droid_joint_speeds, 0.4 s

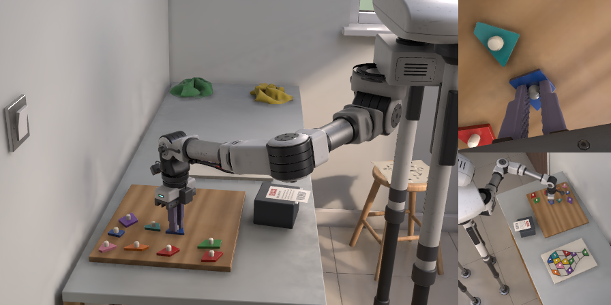R joints -56 89 102 102 93 79 -13, 738 46 36, 0 0 -100, -56 -83 0, 14. Torso joints 616. Base. Camera 579 1520 851, 2 -92 -38, -100 -2 2

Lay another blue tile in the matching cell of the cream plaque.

[0.00, 0.02, -0.02, 0.01, -0.02, 0.02, 0.00, 0.94, 0.000, 0.000, 0.000, 0.000]
